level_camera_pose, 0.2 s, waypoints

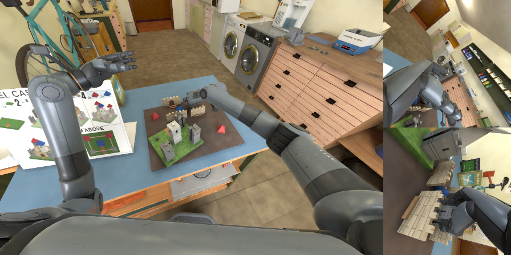R 7 523 617, -5 76 64, -100 -1 -7, 34, tips 16 22 123, 26 73 124, 6 73 124, -13 40 64. L -210 197 436, 98 -3 21, 21 -15 -97, 96, tips 17 13 122, 29 -106 123, 6 -107 125, -18 -107 121. Base. Head 3 52. Camera 591, 0 78 62, 100 0 0
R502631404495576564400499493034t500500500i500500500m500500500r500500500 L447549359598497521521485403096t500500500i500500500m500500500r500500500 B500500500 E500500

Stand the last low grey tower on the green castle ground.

R502626404498576564400499498019t502515497i499490499m500492498r500500498
